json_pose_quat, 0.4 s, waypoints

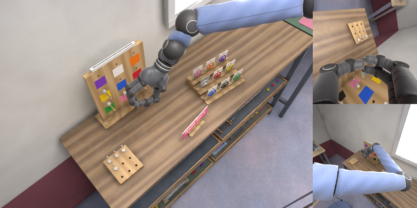R 782 -79 207, 23 62 -75, 53 57 63, 0, tips 0 -11 159, 15 9 160, -15 8 160. Base. Camera 340 300 1069, 37 -41 -83, -79 -61 -5
{"arm": {"position": [0.782, -0.079, 0.207], "rotation": [0.009, 0.301, 0.887, 0.350], "gripper": 0.000, "thumb": [0.000, -0.011, 0.159], "index": [0.015, 0.009, 0.160], "middle": [-0.015, 0.008, 0.160]}, "base": [0.000, 0.000, 0.000]}

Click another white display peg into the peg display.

{"arm": {"position": [0.835, -0.115, 0.209], "rotation": [0.036, 0.140, 0.968, 0.204], "thumb": [0.000, 0.001, 0.151], "index": [0.015, 0.000, 0.155], "middle": [-0.015, -0.001, 0.155]}, "base": [0.000, 0.001, 0.000]}
